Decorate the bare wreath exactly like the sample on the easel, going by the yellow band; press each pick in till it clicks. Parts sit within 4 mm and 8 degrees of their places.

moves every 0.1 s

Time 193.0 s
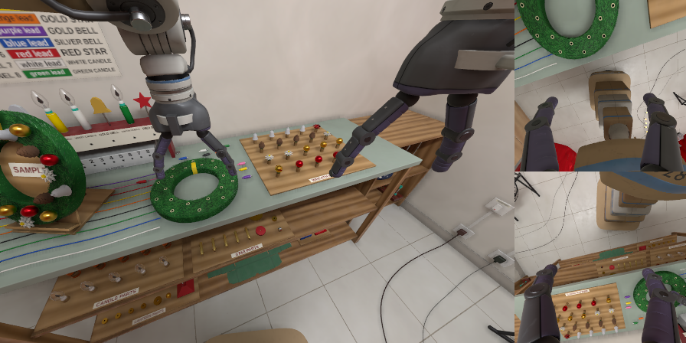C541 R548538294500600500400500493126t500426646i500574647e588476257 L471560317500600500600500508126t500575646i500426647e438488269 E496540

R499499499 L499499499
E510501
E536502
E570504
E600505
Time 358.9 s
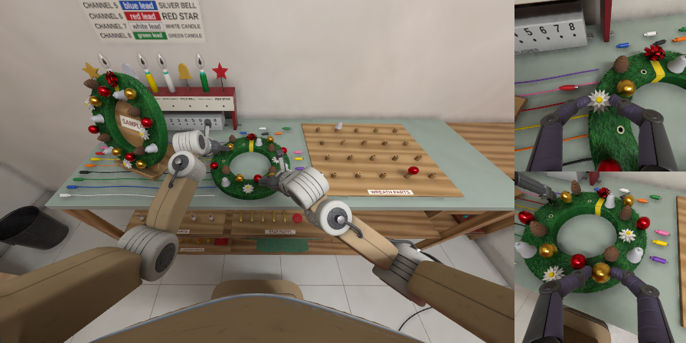C551 R515617338479571567595500530024t500481645i500521646e579603265 L462621378508571570599500488028t500521645i500477646e446597273 E500550

R500501500
R500502499 L499500498
R500503499
R500504499t500517494i500475490 L500499499
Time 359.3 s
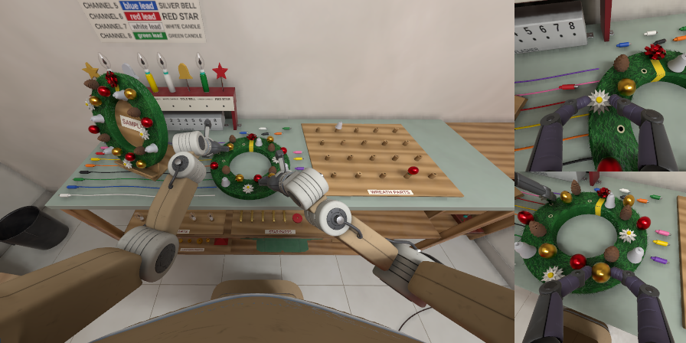C551 R515618338478570568595501530024t500481645i500522646e579603265 L462622378508571570599500488028t500521645i500477646e446597273 E500550

R500499499t500520492i500470487 L500499499
Rt500521491i500468485
hold
hold
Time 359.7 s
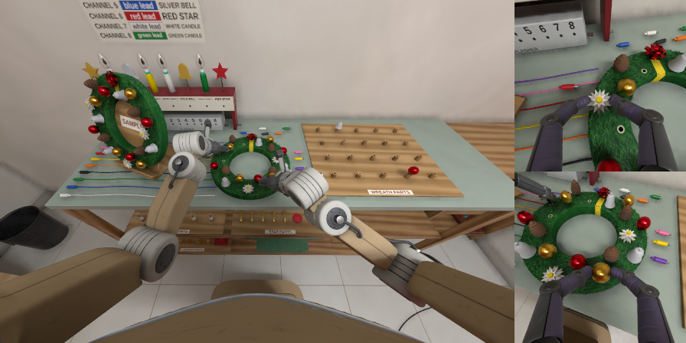C551 R515617338478571567595501530024t500481645i500521646e579603265 L462622378508571570599500488028t500521645i500477646e446597272 E500550

hold
L500498499
R500499499t500524488i500464481
R500498499t500527486i500460478
R500497498t500530484i500456474
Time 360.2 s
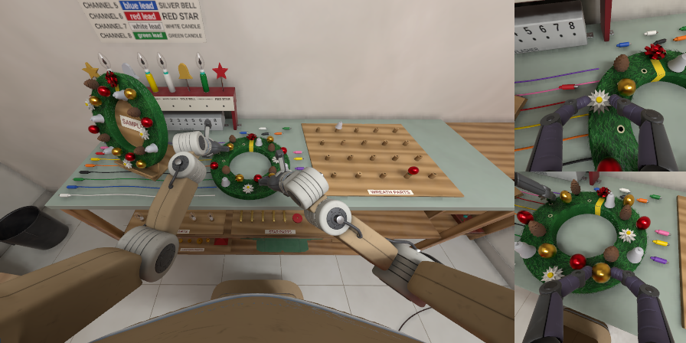C551 R515617338479571567595500530023t500482645i500521646e579603265 L462622378508571570599500488028t500521645i500477646e446597272 E500550

R501496496t500524489i500463481
R502497495t500518493i500471487
R502499495t500513495i500477491
R501501496
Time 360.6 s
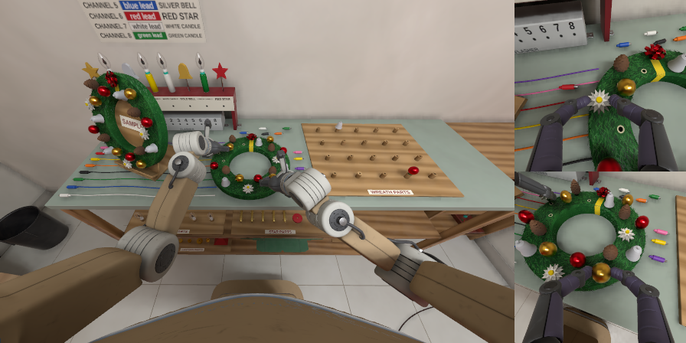C551 R516617337479571567595500530024t500481645i500521646e580603265 L462622378508571570599500488028t500521645i500477646e446597272 E500550

R500502498
R499502499
R500503499t500516494i500475490
R500504498t500520492i500470487
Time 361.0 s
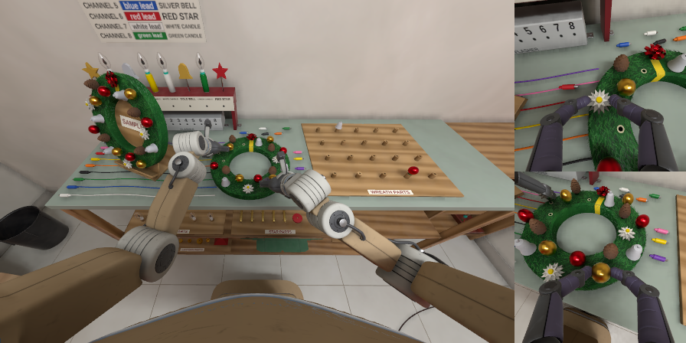C551 R516618337478571568595501530024t500481645i500521646e581603264 L462622378508571570599500488028t500521645i500477646e446597273 E500550

R500499498t500523489i500466483
hold
R499499500
Rt500522490
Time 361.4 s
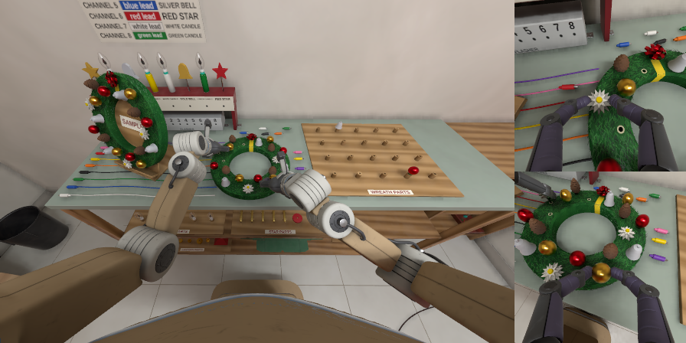C551 R516617337479571567595500530023t500482645i500521646e581603264 L462622378508571570599500488028t500521645i500477646e446597272 E500550

hold
hold
R500498498t500516494i500473489
R500497498t500514495i500477491
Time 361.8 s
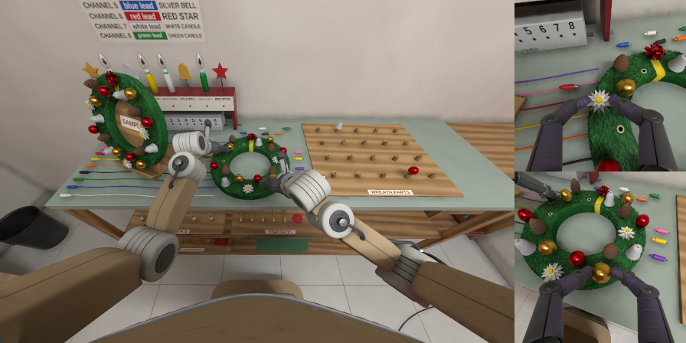C551 R516617337479571567595500530023t500481645i500521646e581603264 L462622378508571570599500488028t500521645i500477646e446597272 E500550

R499496499
R496497501
R496499501
R497501499
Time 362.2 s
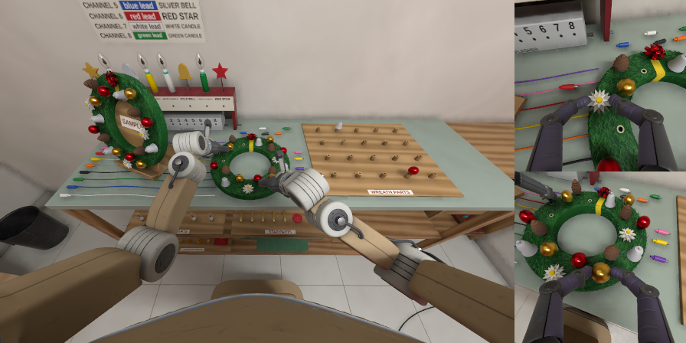C551 R515617337479571567595500530024t500481646i500521646e580603265 L462622378508571570599500488028t500521645i500477646e446597272 E500550

R499501499
R500502499
R500503499t500516494i500475490
R500504498t500520491i500470486
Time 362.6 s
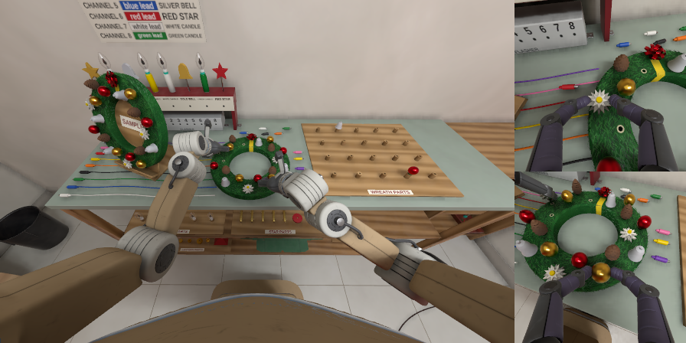C551 R515618337478571567595501530024t500481645i500521646e580603265 L462622378508571570599500488028t500521645i500477646e446597273 E500550

R500499499t500525488i500464481
hold
Rt500524489
hold
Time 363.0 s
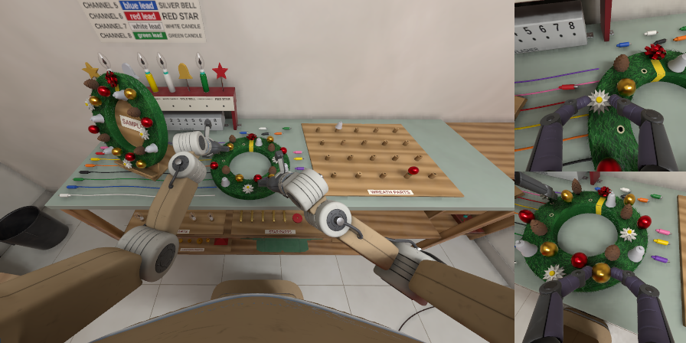C551 R515617337479571567595500530023t500481645i500521646e580603265 L462622378508571570599500488028t500521645i500477646e446597272 E500550

hold
hold
R500498499t500528485i500458475
R500497499t500531483i500455472 Li500547470
R501496499t500530484i500457474
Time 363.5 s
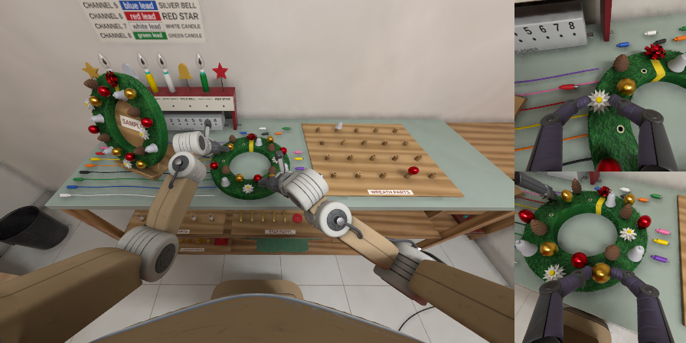C551 R515617337479571567595500530023t500482645i500521646e580603265 L462622378508571570599500488028t500521645i500477646e446597272 E500550

R503497499t500524489i500463481
R505498500t500518493i500471487
R504500500t500513495i500477491
R502501500
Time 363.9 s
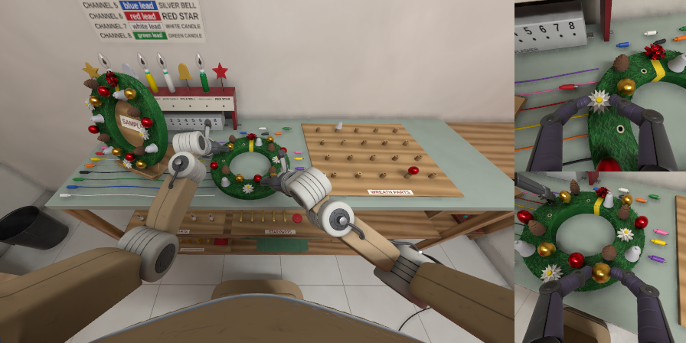C551 R516617337478571567595501530024t500481645i500521646e580604264 L462622378508571570599500488028t500521645i500477646e446597272 E500550

R500502499
R500502499
R500502499
R500502499
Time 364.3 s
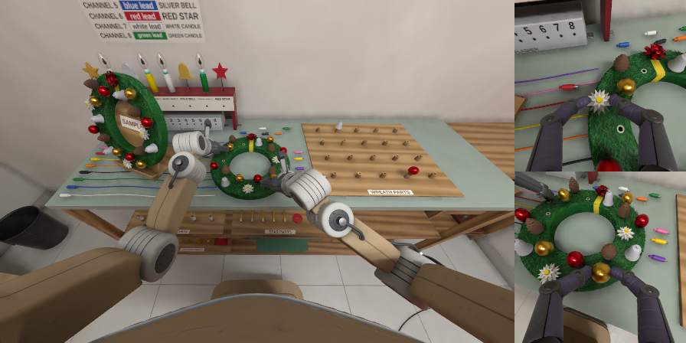C551 R517618338479571567595500530024t500481645i500521646e580604263 L462622378508571570599500488028t500521645i500477646e446597272 E500550

R500501498
hold
R499499499
R499499499
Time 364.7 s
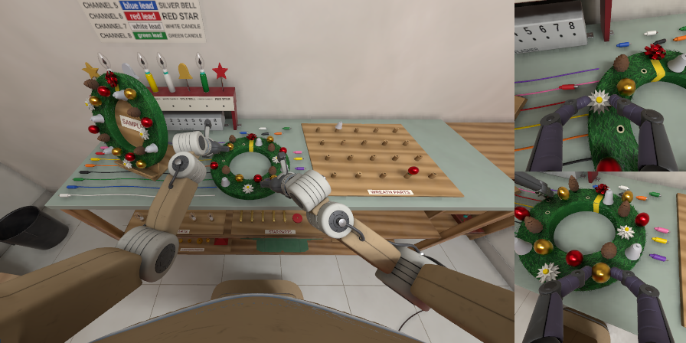C551 R517619338479571567595500530024t500481645i500521646e580604263 L462622378508571570599500488028t500521645i500477646e446597272 E500550

hold
R500502499 L500501499
R500507499 L500506499
R500510498 L500511499
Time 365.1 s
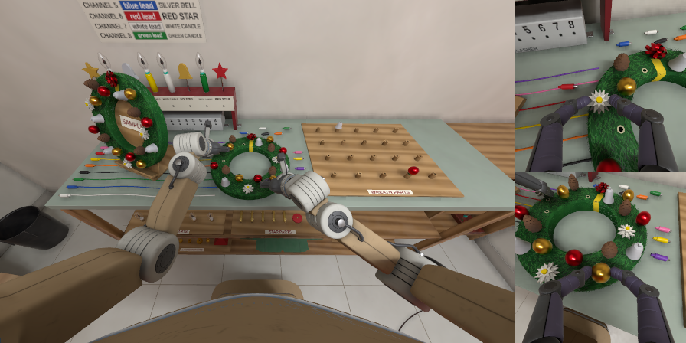C551 R517621338479571567595500530024t500481645i500521646e581604263 L462623378508571570599500488028t500521645i500477646e446597272 E500550

R500510498 L500512499
R500509499 L500510498
R500509499t500519492i500474489 L499510498
Rt500523490i500470486
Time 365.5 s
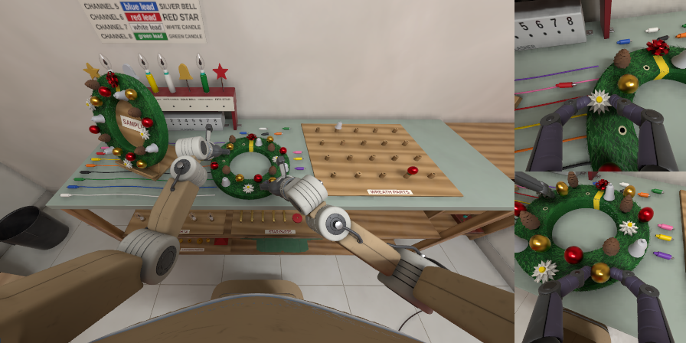C551 R516623338478570568595501530024t500480646i500521645e581605263 L462625379509570571599500488027t500521645i500477645e447598272 E500550

R501507499499500499500t500526488i500465483 L499510499
R501507499t500529485i500462479
R501508499t500532483i500458475 Lt500467483i500546473
Rt500533482i500456473
Ri500456474
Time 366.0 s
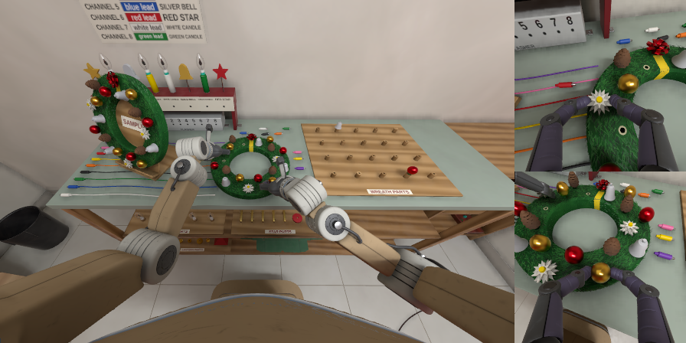C551 R516623339478570568595501530023t500481645i500520645e581605263 L463625379509570571599500488027t500521645i500477645e447598273 E500550

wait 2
R501504499t500524489i500467484 L499506498t500476490i500535484
R502502499t500507498i500489497 L499504498t500493498i500511497
R501501499t500499500i500501500 L499503499t500501500i500499500
R501500499t500497500i500503500 L499502499t500503500i500497500
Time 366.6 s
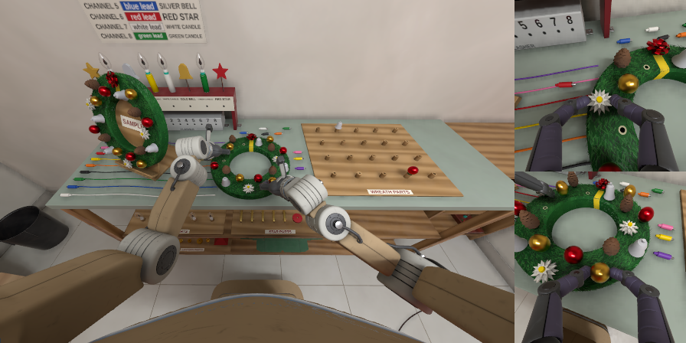C551 R516623338478570568595500530026t500478646i500521645e581605263 L463625379509570570599500488030t500523645i500476645e447598272 E500550

R501493499t500497499i500504500 L499494498t500505500i500496500
R501483499 L499482498t500507501i500495501
R501473501i500501500 L497469501t500506501
R503470506t500499500i500501500 L494465503500499500500t500503501
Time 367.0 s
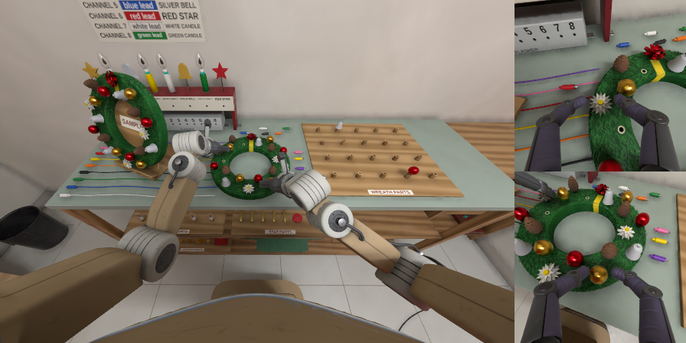C551 R517617338479571567595500530032t500475645i500524645e580604264 L462619378509571570599500488042t500530646i500471646e446597273 E500550

R507478516500502499500t500498501i500502501 L484474510499497500500
R510489524499504499500t500497501 L476487517499495500500
R510495524499504499500i500502501 L476494518499495500500
R508498517 L482497512499496500500
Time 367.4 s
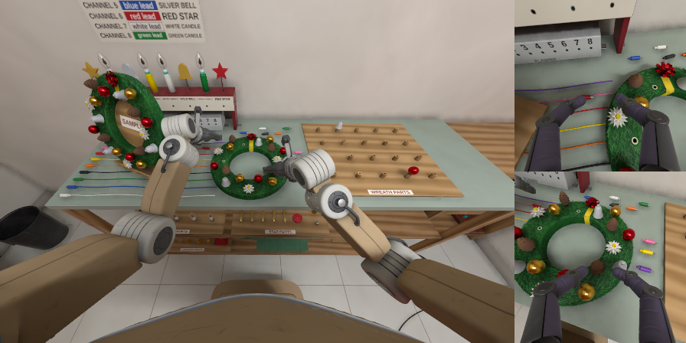C551 R520612347482572567596500527036t500473646i500526646e573603266 L454613384505572569600500493044t500531646i500470646e444592279 E500550

R505498508 L491498505
R502498502501501500500
Ri500501500 L500498499
R500499499
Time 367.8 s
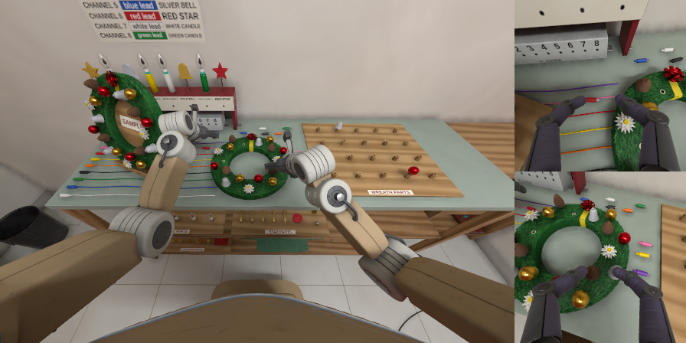C551 R522611349483572568597499525037t500473646i500527646e573602267 L452613386504572569600500495044t500531646i500470646e444590281 E500550

hold
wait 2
R501499499 L501499499
hold
hold
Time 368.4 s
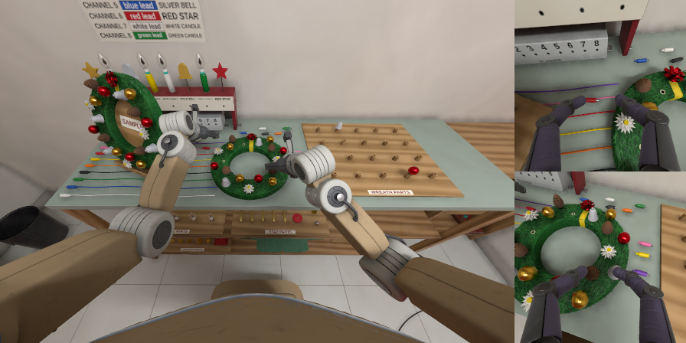C551 R522612349483572568597499525038t500473646i500527646e573603266 L452613386503572569600500495044t500531646i500470646e444590281 E500550

hold
B502498497
B506491490
L501499499 B512481479
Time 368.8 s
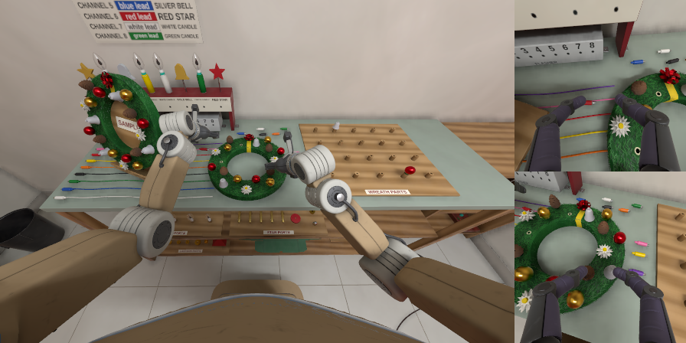C551 R522611349483572568597499525038t500472646i500527646e573603267 L452613386504572569600499495044t500531646i500470646e444590281 E500550

B519470467
B524461457
B528453448
B532447441
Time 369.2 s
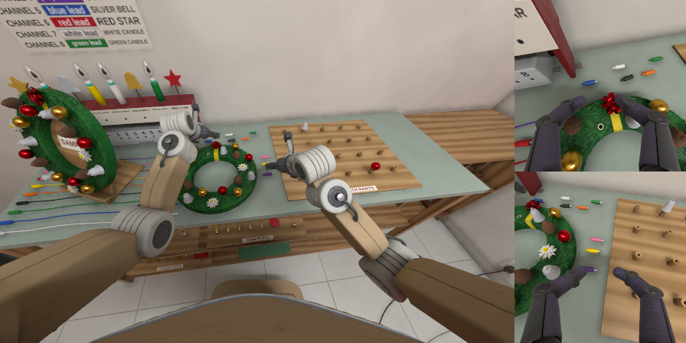C551 R522612349483572568597499525038t500472646i500527646e570603266 L452613386504572569600500495044t500531646i500470646e441590278 E500550

B534443436
B535441434
B534442436
B534443438
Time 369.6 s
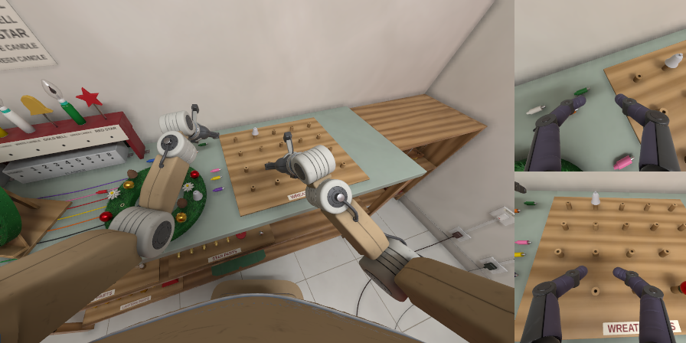C551 R522612349483572568597499525038t500472646i500527646e569603266 L452613386503572569600500495044t500531646i500470646e440590277 E500550

B531449443
B527455450
R498498498 B523463459
B517472469
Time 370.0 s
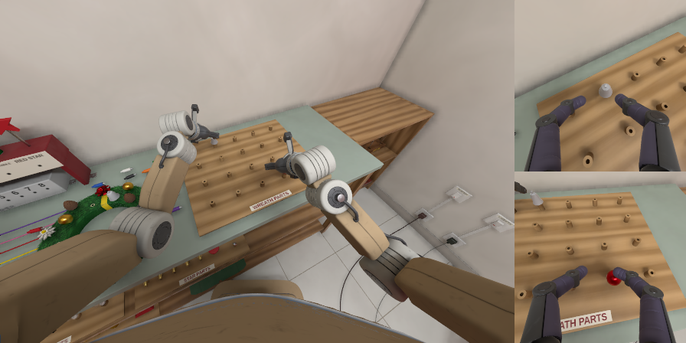C551 R522612349482572568597500525038t500472646i500527646e570603266 L451613385503572569600500495044t500531646i500470646e441590278 E500550

B511483481
hold
hold
hold
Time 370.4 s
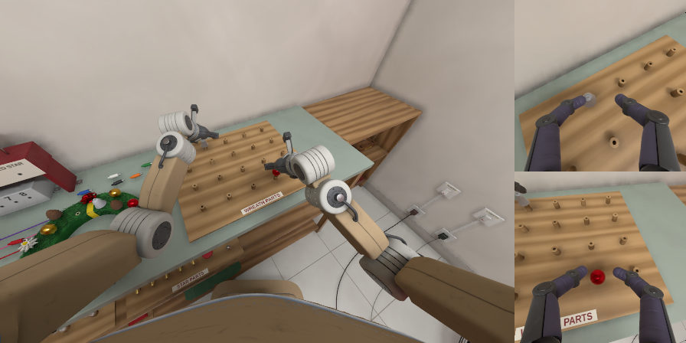C551 R522611349483572568597499525038t500472646i500527646e573602267 L451613386503572569600500495044t500531646i500470646e444591281 E500550

hold
hold
hold
hold
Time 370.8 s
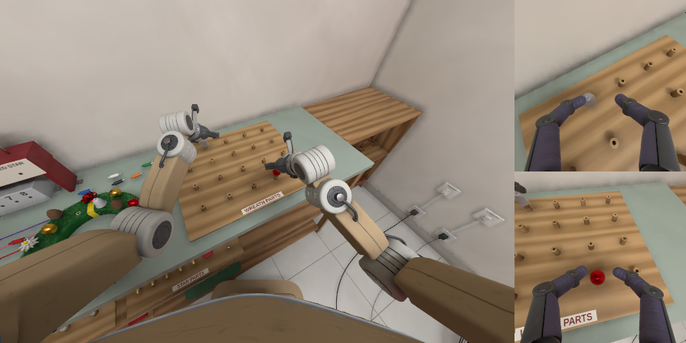C551 R522612349483572568597499525038t500472646i500527646e573603266 L452613386503572569600500495044t500531646i500470646e444590281 E500550

R498505498t500497500i500503500 L492502504501498500500t500498500i500502500
R497513498501500501500 L485507509502497500500t500496499i500505499
R497518499t500497500 L484514509502497500500t500499500i500501500
R498519499 L489519506501498500500
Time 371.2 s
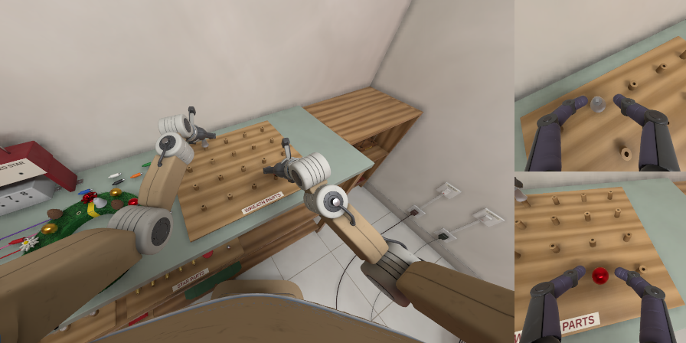C551 R521617349482571568597500525044t500469646i500530646e573604264 L447617389501571570600500498039t500528646i500473646e443590282 E500550

R499517498 L494521502t500501500
R500515498 L498519500
R501507498 L500511498
hold
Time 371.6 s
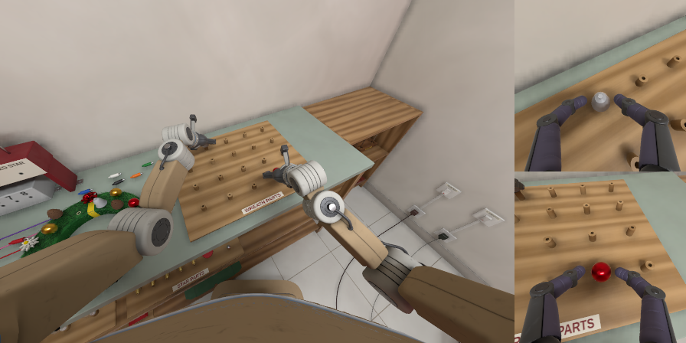C551 R521623349482571568597500525044t500469646i500530646e574605262 L446624390501571570600500499040t500529646i500472646e443590281 E500550

hold
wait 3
L500497499
hold
hold
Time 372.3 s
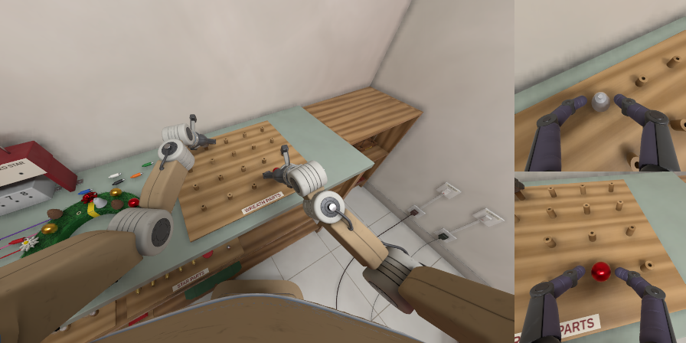C551 R521623349482571568597500525044t500469646i500530646e574605262 L446624390501571571600500499040t500529646i500472646e443590281 E500550

hold
Rt500504500i500496500 Lt500495500i500505500
hold
Rt500504500i500496500 Lt500495500
Rt500504500i500496500 Lt500495500i500505500
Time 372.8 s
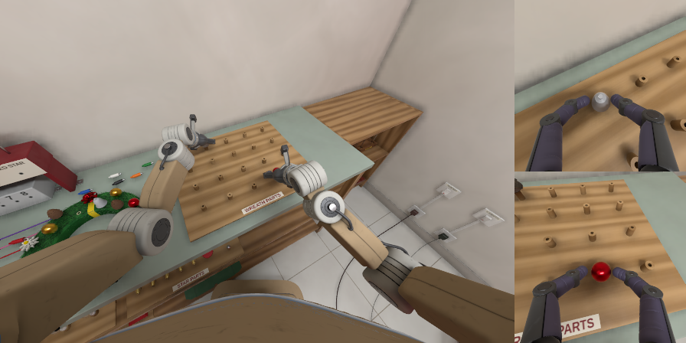C551 R521623349482571568597500525036t500473646i500526646e574605262 L446624390501571571600500499030t500524646i500477646e443590281 E500550

Rt500504500i500496500 Lt500495500i500505500
Rt500504500i500496500 Lt500495500
Rt500504500i500496500 Lt500495500i500505500
Rt500504500i500496500 Lt500495500i500505500
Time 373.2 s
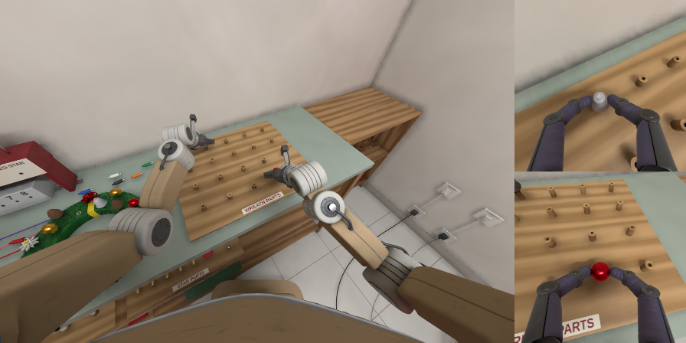C551 R521623349482571568597500525028t500478646i500523646e574605262 L446624390501571571600500499020t500518646i500481647e443590281 E500550

Rt500505499i500493498 Lt500499500i500501500
Rt500517493i500474489 Lt500487494i500519492
Rt500529485i500458476 L500499499t500475487i500536480
Rt500532482i500455471 Lt500467480i500545468
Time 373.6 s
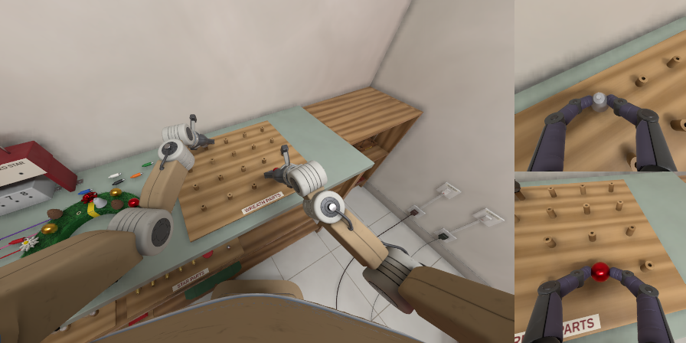C551 R521623349482571568597500525023t500480645i500520645e574605262 L446624390501571571600500499016t500516645i500483646e443590281 E500550

Rt500532483i500455472 Lt500469481i500545469
R500499499t500530485i500458475 Lt500468481
R500495499t500524489i500464482 L500495499t500469482
R500489499t500518493i500472488 L500489499
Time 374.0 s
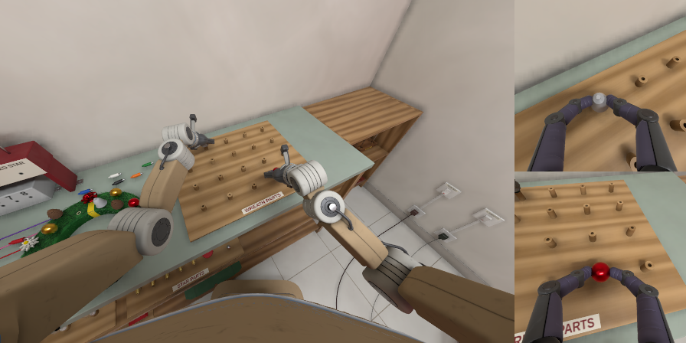C551 R521622349482571568597500525023t500480645i500520646e574605262 L446623390501571571600500499016t500515645i500483646e443590281 E500550

R500482499t500514495i500478491 L500483499
R500479499 L500482498
R500473500 L500476499
R499465501 L500469499
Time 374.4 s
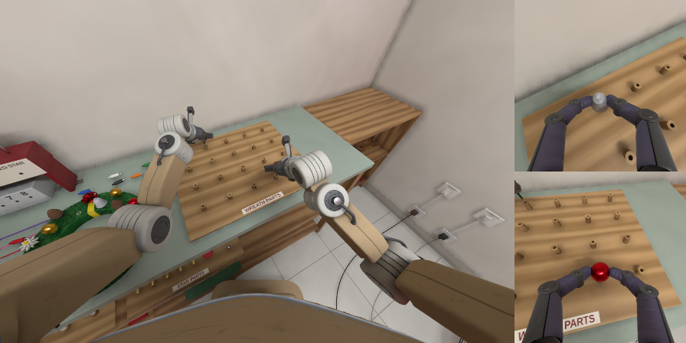C551 R521612349482571568597500525024t500479645i500520646e573603265 L446615390501571571600500499016t500515645i500483646e443589282 E500550

R496464506 L506466494500501500500
R491473515500499500500 L515470485500502500500
R487485523 L525479475500504500500
R485493527 L534489468500506500500
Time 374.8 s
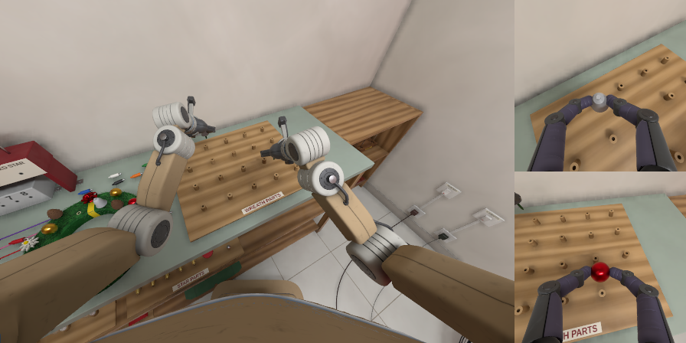C551 R517603356481571568597500526024t500479645i500520646e566598272 L453605383504570571600500495016t500515645i500483646e443590281 E500550

R485497528t500519492i500473488 L538496465500507500500
R485498529501500500500t500522490i500468485 L540499463500507500500
R484499529t500525488i500464481 L539499463500507500500
R484499529t500528486i500460478 L539499463499508500500
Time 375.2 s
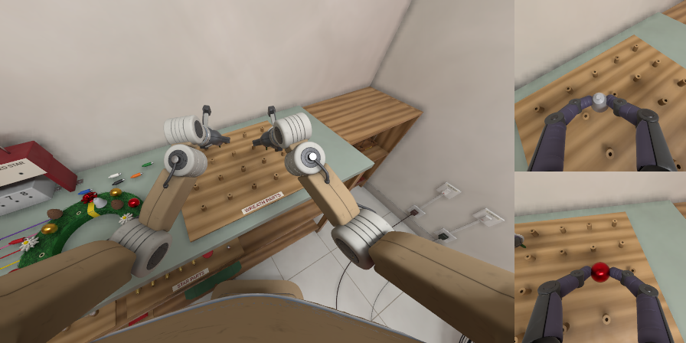C551 R510603369482571568596500526023t500480645i500520646e557592278 L469604369510570571599500485016t500515645i500483646e442596275 E500550

R485498527t500531484i500457474e486479516 L539499463499508500500
R487498524t500532483i500455472e492479516 L538500464500507500500
R492499517e495484512 L534499469500506500500
R496499507e497492505 L525499477499505500500
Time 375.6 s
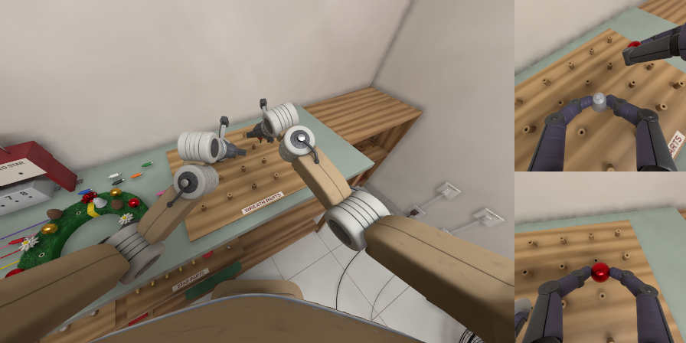C551 R506603378482571568597500526023t500480645i500520645e553584284 L483605356516570569597500476016t500515645i500483646e438598273 E500550

L516498484
Rt500527487i500461479 L508498492
Rt500521491i500469485
Rt500515494i500477491
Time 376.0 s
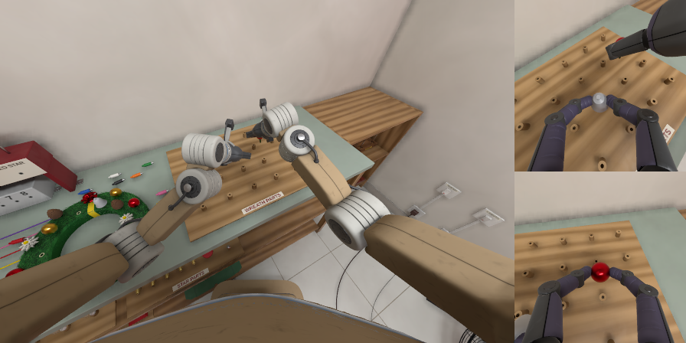C551 R505603378481571568596500526023t500480645i500520646e552583284 L486604353518571568597500475016t500515645i500483646e437598273 E500550

Rt500515495i500478492 L501499498
hold
hold
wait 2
R502498499
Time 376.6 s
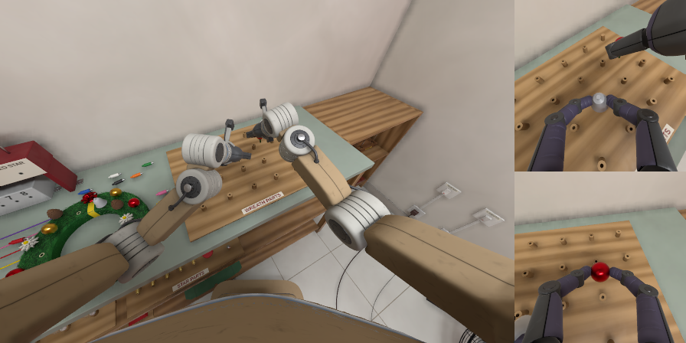C551 R505603378481571568596500526024t500480646i500520646e552584284 L486605353518571568597500475016t500515645i500483646e438598273 E500550

hold
hold
hold
hold
Re506497504
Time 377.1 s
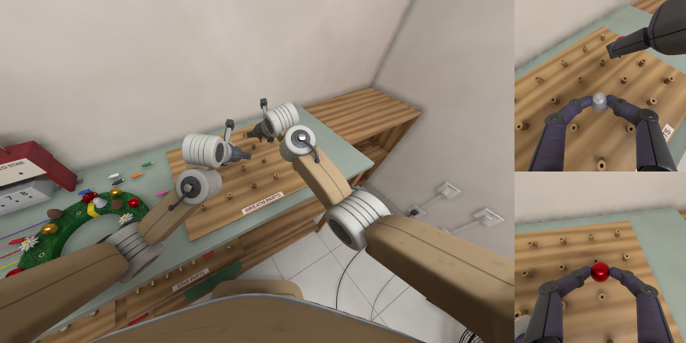C551 R506603378481571568596500526024t500480646i500520646e553584284 L486605353518571568597500475016t500515645i500483646e438598273 E500550

Re510495507
Rt500517493i500475490e510494508
R501499499500499500500
Rt500515494i500478491
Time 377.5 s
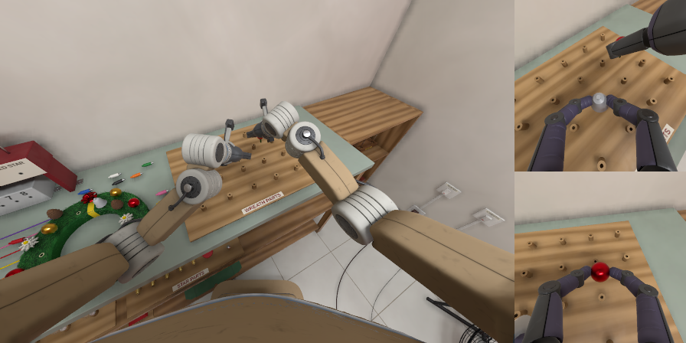C551 R506603378481571568596499527024t500480646i500520646e556582286 L486605353518571568597500475016t500515645i500483646e437598273 E500550

hold
hold
B500501501
B497507506
B493515513
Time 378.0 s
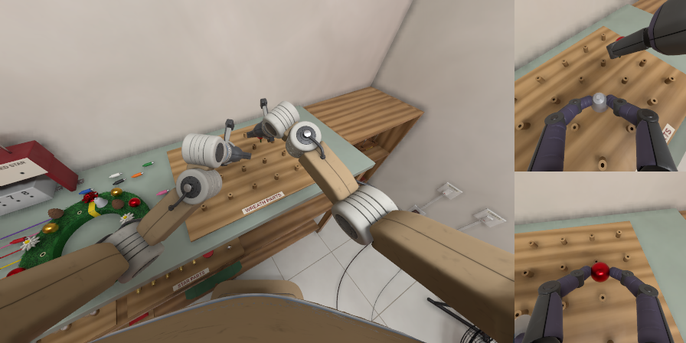C551 R506603378481571568596500527024t500479646i500520646e555582286 L486605353518571568597500475016t500515645i500483646e436598273 E500550

B490524521
B486533528
B482540535
B479547541
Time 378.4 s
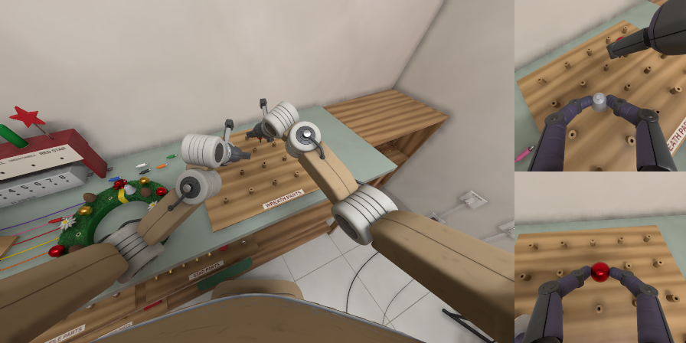C551 R505603378481571568596500527024t500479646i500520646e555582286 L486605353518571568597500475016t500515645i500483646e436598273 E500550

B477552545
B475556549
B473559552
B472560553
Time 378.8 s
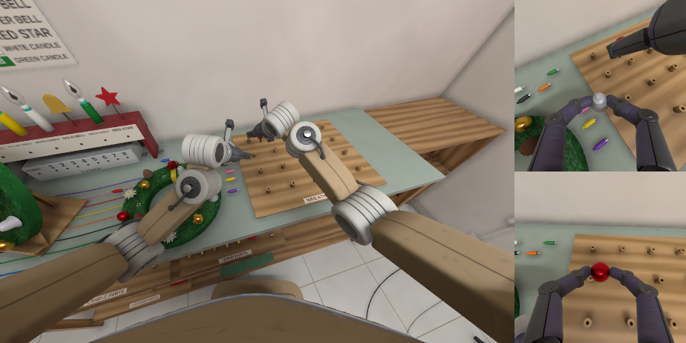C551 R506603378481571568596500527024t500479646i500520646e556582286 L486605353518571568597500475016t500515645i500483646e437598273 E500550

B472560553
B473559552
B475556549
B477551545
